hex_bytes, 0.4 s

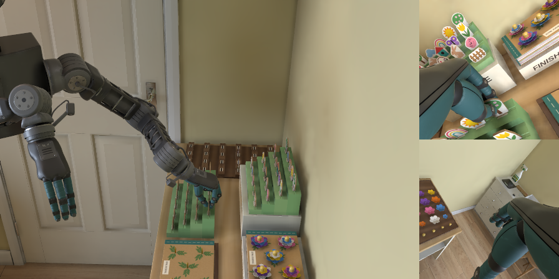R -317 688 860, 0 100 0, 48 0 -88, 96, tips 15 -12 123, 21 106 124, 4 106 125, -13 107 122. L 11 1024 1255, 11 99 6, -99 12 -6, 0, tips 14 -39 124, 24 -52 126, 6 -54 125, -10 -43 56. Base. Camera 1151, 1 53 85, 100 -1 0

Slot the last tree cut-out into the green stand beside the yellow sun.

800800800800800800000800800800800800800800800800800800800800800800800800800F0B7FE83F8087F77B48068027D580980080B813800800800
